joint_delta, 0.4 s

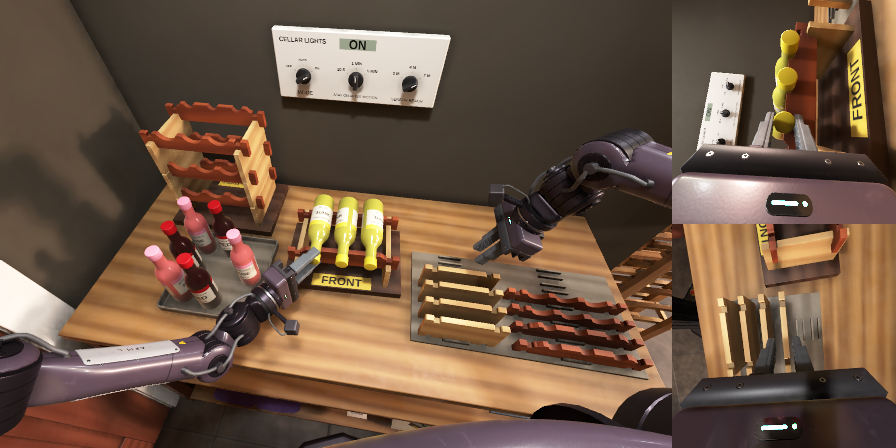R joints 109 85 -123 101 -63 14 -141, 433 -398 179, 13 31 -94, 93 -38 0, 23. L joints 54 28 -120 78 50 6 -23, 525 -51 132, 58 -82 1, 1 0 -100, 27. Torso joints 818. Base. Head -12 50. Camera 131 -18 725, 62 -13 -77, -21 -98 0

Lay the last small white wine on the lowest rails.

L501502500503499499499520 B500500500 E501500
